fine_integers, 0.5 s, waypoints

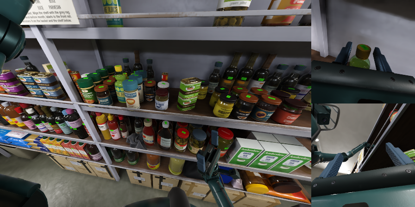R 357 -128 1114, 2 29 96, 84 -53 14, 105. L 676 306 1649, 97 23 0, 23 -97 1, 53. Base. Head 10 35. Camera 116 15 1440, 81 14 -57, 17 -98 0
35738,-12821,111449,-1911,-2994,-21375,10544,67594,30615,164929,-20998,-2563,-21012,5281,0,0,0,1752,6113

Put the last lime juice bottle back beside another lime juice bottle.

35754,-12796,111473,-1911,-2995,-21374,10544,67613,30603,164918,-21004,-2563,-21010,0,0,9,0,1745,6119
